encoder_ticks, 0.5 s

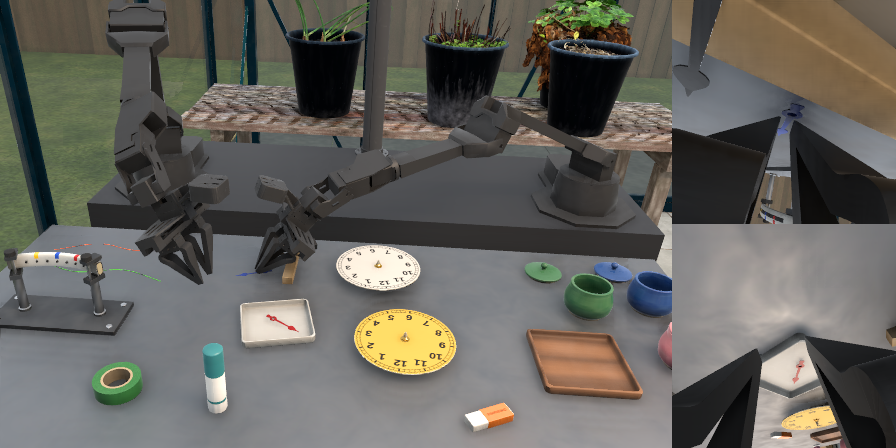R joints 16 24 93 30 54 -78, 505 -254 891, 9 45 -89, -98 21 1, 28. L joints 62 65 35 12 35 -17, 387 -189 835, 23 -67 -70, 95 32 1, 8. Camera 1266 -5 1387, -89 -5 -46, -7 100 3
2232,2325,3103,2393,2660,1161,28,2751,2790,2447,2179,2451,1860,8

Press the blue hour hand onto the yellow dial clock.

2232,2325,3103,2393,2660,1161,28,2752,2789,2441,2173,2470,1862,8
